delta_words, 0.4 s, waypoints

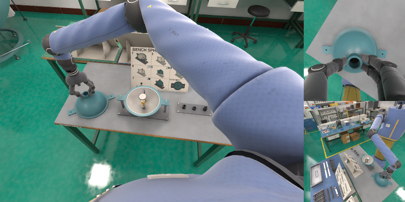R -421 742 571, -1 100 0, 88 1 48, 35, tips 0 -31 176, 15 25 178, -15 27 178. Head -13 55. Camera 870, 0 82 57, 100 0 0

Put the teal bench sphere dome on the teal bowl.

R up 12 cw 1 close 15t500518494i500488496m500485496 E501500
